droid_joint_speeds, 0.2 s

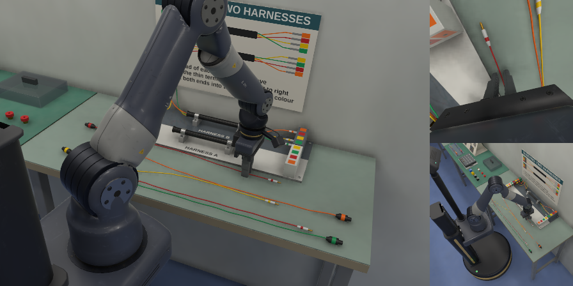R joints 20 43 93 0 44 -112, 473 -149 12, 0 0 -100, -100 -3 0, 14. Torso joints 456. Base. Camera -381 -430 691, 76 34 -55, 44 -89 6

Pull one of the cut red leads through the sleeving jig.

[0.00, 0.01, -0.01, 0.00, 0.01, 0.00, 1.00, -0.001, 0.000, 0.000, 0.00]
